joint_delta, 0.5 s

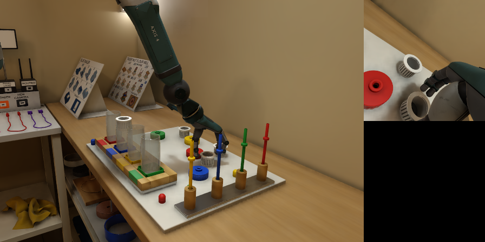R joints 15 74 82 -13 0, 670 -150 55, 0 0 -100, 97 -26 0, 59, tips 15 9 125, 21 84 126, 4 84 125. Torso joints 829. Base. Camera 137 -797 418, 53 80 -30, 84 -55 2

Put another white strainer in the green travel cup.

R500500500500500485t500506500i500491500m500491500 B500500500
